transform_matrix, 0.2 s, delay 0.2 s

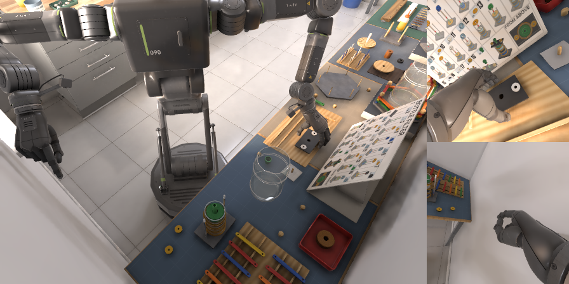R 437 -302 313, 17 4 -98, 96 21 18, 0, tips 32 78 95, 29 110 122, 6 40 64, -10 37 59, -22 37 54. L 231 542 28, 0 -1 -100, -71 -70 0, 83, tips 15 2 124, 21 -96 125, 4 -96 125, -13 -96 122, -27 -95 107. Base. Camera 865 92 893, -61 4 -79, 9 100 -2
right matrix: -0.213 0.962 0.172 0.437 0.977 0.210 0.038 -0.302 0.000 0.176 -0.984 0.313; gripper: 0.000; thumb: 0.032 0.078 0.095; index: 0.029 0.110 0.122; middle: 0.006 0.040 0.064; ring: -0.010 0.037 0.059; little: -0.022 0.037 0.054
left matrix: 0.704 -0.710 0.003 0.231 -0.710 -0.704 -0.008 0.542 0.008 0.004 -1.000 0.028; gripper: 0.083; thumb: 0.015 0.002 0.124; index: 0.021 -0.096 0.125; middle: 0.004 -0.096 0.125; ring: -0.013 -0.096 0.122; little: -0.027 -0.095 0.107
base: 0.000 0.000 0.000

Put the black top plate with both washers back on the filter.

right matrix: -0.213 0.962 0.172 0.437 0.977 0.210 0.038 -0.302 0.001 0.176 -0.984 0.313; thumb: 0.032 0.078 0.094; index: 0.029 0.110 0.121; middle: 0.005 0.040 0.065; ring: -0.010 0.038 0.059; little: -0.022 0.038 0.055
left matrix: 0.705 -0.709 0.002 0.230 -0.709 -0.705 -0.007 0.541 0.006 0.003 -1.000 0.021; little: -0.028 -0.097 0.106
